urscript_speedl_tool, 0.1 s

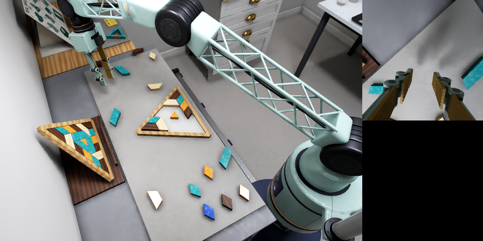R -366 829 846, 15 97 -19, 36 13 93, 49. Base. Camera 926, -1 81 58, 100 1 0

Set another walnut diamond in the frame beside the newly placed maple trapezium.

speedl(in_tool([0.000, 0.000, 0.000, 0.00, 0.00, 0.00]), a=5)
rq_move(183)
set_base([0.062, -0.062, 0.00])
